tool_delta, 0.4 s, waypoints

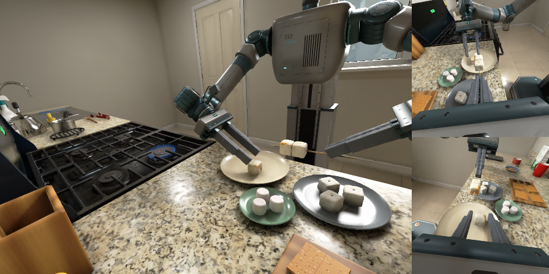R 99 249 468, 65 58 -49, -60 0 -80, 46. L 265 212 378, -65 57 50, 60 0 80, 2. Camera 308, -4 36 93, 99 11 0

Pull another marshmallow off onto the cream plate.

R544471511500500500497 L500500500500500500498
